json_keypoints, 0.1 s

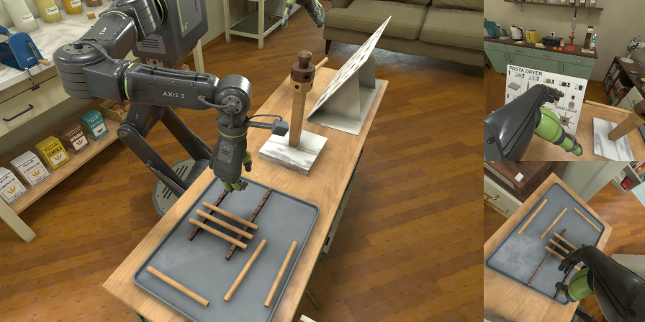R 432 -479 966, 10 50 -86, -21 -83 -51, 22, tips 15 28 124, 24 65 125, 7 65 125, -10 40 66, -21 39 59. L 465 53 1140, 21 -62 -76, -95 -31 -1, 96, tips 15 12 123, 21 -106 124, 4 -106 125, -13 -107 122, -28 -104 102. Base. Camera 589 -935 1486, -24 67 -70, 95 30 -3
{"right": {"points": [420.0, -539.0, 1069.5, 436.7, -461.5, 977.1, 427.8, -496.4, 955.7], "thumb": [14.9, 28.2, 124.2], "index": [24.1, 65.2, 125.3], "middle": [6.8, 65.0, 125.0], "ring": [-9.7, 40.1, 65.7], "little": [-21.5, 39.0, 59.2]}, "left": {"points": [440.0, 126.9, 1231.8, 409.6, 35.1, 1140.1, 519.9, 71.1, 1140.9], "thumb": [15.0, 12.0, 123.1], "index": [21.1, -105.7, 124.2], "middle": [4.0, -106.2, 125.3], "ring": [-12.6, -106.9, 121.5], "little": [-28.2, -104.4, 102.2]}, "base": [0.0, 0.0, 0.000]}

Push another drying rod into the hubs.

{"right": {"points": [396.0, -569.2, 1054.9, 410.2, -501.1, 954.9, 401.7, -538.1, 937.3], "thumb": [14.9, 28.1, 124.2], "middle": [6.8, 64.2, 124.9], "ring": [-9.8, 40.1, 65.8], "little": [-21.3, 39.1, 59.2]}, "left": {"points": [439.9, 127.0, 1232.2, 409.5, 35.2, 1140.6, 519.7, 71.2, 1141.2]}}
